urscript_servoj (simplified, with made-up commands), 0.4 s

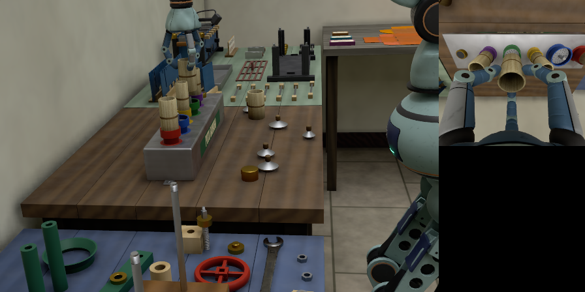R joints 4 38 66 1 68 -64, 606 -39 1024, 0 0 -100, 50 87 0, 41, tips 0 -29 146, 25 14 145, -24 14 146. Torso joints 288. Base. Camera 252 1434 1352, 17 -92 -35, -98 -16 -6
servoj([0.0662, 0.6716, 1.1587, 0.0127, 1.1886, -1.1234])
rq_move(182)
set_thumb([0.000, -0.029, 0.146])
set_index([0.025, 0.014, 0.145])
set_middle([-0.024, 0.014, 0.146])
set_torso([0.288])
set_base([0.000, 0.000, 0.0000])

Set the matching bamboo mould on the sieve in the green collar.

servoj([0.0649, 0.6728, 1.1679, 0.0119, 1.1772, -1.1219])
rq_move(208)
set_thumb([0.000, -0.017, 0.142])
set_index([0.009, 0.005, 0.139])
set_middle([-0.010, 0.004, 0.140])
